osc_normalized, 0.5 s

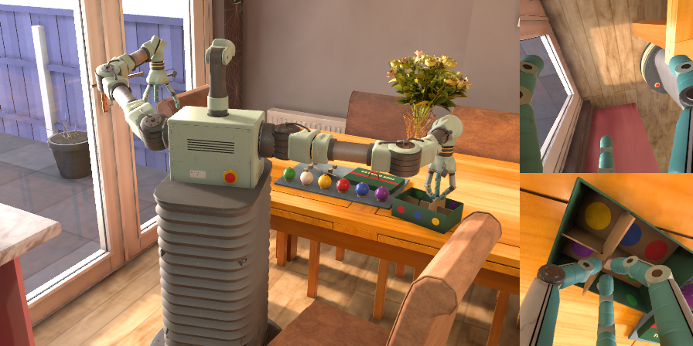R 196 -724 881, -1 -1 -100, 54 84 -1, 13, tips 0 -15 146, 12 7 146, -13 7 146. L 520 391 1043, 0 0 -100, 0 -100 0, 142, tips 0 82 147, 71 -41 147, -71 -41 147. Base. Camera -1516 -424 1619, 91 17 -38, 19 -98 1

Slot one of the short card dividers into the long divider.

[0.016, 0.031, -0.054, 0.000, 0.000, 0.000, 0.80, 0.000, 0.000, 0.000, 0.007, 0.002, 0.000, 0.000, 0.000, 0.000, 0.000, 0.000, 0.000, 0.000, 0.000, 0.000, -1.00, 0.000, 0.000, 0.000, 0.000, 0.000, 0.000, 0.000, 0.000, 0.000, 0.000, 0.000, 0.000]
